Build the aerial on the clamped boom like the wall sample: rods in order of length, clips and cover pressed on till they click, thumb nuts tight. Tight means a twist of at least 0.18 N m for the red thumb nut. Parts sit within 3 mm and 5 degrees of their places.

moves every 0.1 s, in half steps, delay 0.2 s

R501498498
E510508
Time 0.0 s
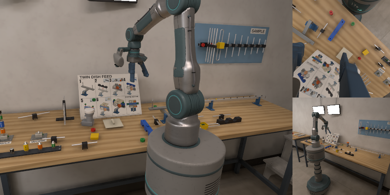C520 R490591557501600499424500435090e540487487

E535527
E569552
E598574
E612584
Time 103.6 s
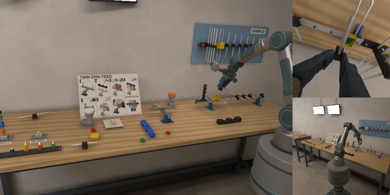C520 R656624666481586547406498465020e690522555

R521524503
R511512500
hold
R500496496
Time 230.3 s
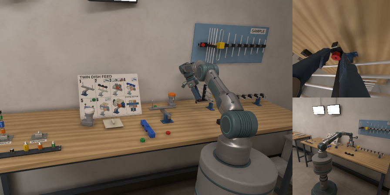C520 R615643652550585483530501595036e599574571

R480496498500396500500
R483494494502390500500
R485496489499390502500
R488494481497394501500
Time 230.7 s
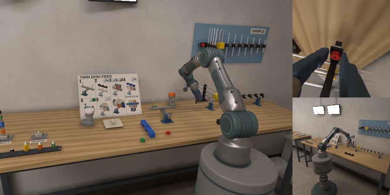C520 R613643653550584521460501592036e598550557

R494494475496418499500
R502496470494454499500
R504496487496494500486
R506500504496534502500
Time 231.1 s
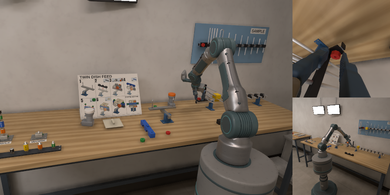C520 R610643650525584549411500545036e605534543

R510502506496570502500
R512500505499598503500
R514498504503612500500
R516498500502616497500
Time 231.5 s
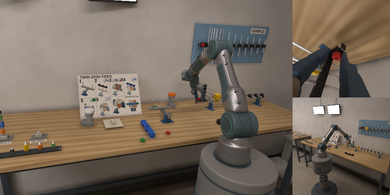C520 R611643651538586536430501572035e603537546

R517498497504610497500
R517498495504598499500
R514498494504580498496
R511498494502550498500
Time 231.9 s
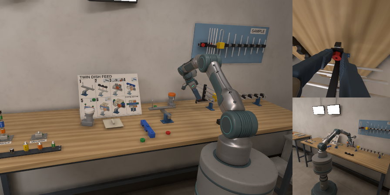C520 R614643652552585495507501600025e598558562

R508498493502524499511
R507498495502510499500
hold
hold
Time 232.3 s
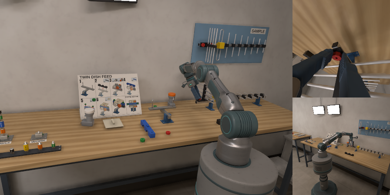C520 R615643651548585478540501592025e599575571

hold
hold
hold
R502498499
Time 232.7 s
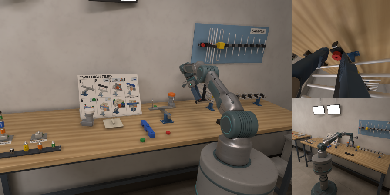C520 R616643651548585478540501591036e599576572

R503498501
hold
hold
R498498501502472499500
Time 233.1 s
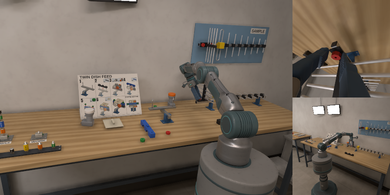C520 R616643652548585478540501591036e599577572

R494498502501444497500
R489494497501422497500
R485494499502406500500
R484494497500396502500
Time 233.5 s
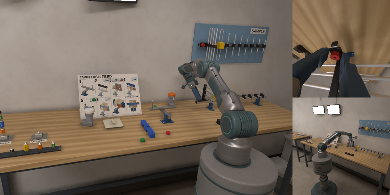C520 R615644653553584492514500599036e598568568

R483494493500390502500
R485496488500390500500
R488496478497396501500
R495496472494426500500
